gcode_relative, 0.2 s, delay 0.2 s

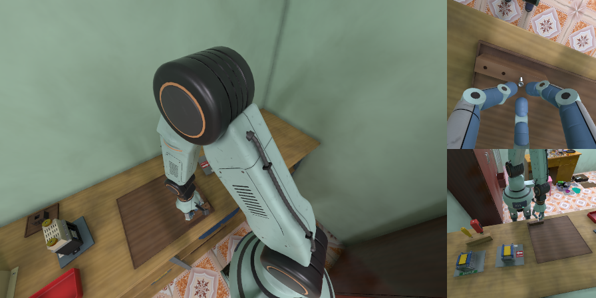R 319 132 97, 0 0 -100, 16 99 0, 14, tips 0 -15 147, 13 7 146, -13 7 146. Base. Camera 34 164 768, 55 -39 -73, -58 -82 0

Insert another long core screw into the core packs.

G91 G1 X-0.3 Y-0.3 Z-1.7 A0.0 B0.0 C0.0 S14.3
